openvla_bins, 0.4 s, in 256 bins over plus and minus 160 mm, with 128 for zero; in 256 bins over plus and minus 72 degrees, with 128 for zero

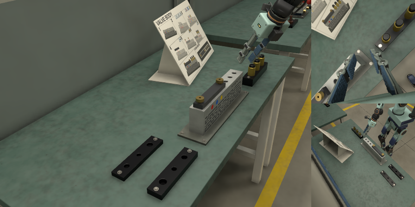R 344 -174 1096, -26 57 78, 92 -11 38, 41. Base. Camera 1410, -5 -86 -51

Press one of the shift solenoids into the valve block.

169 120 171 149 109 119 77 128 128 128
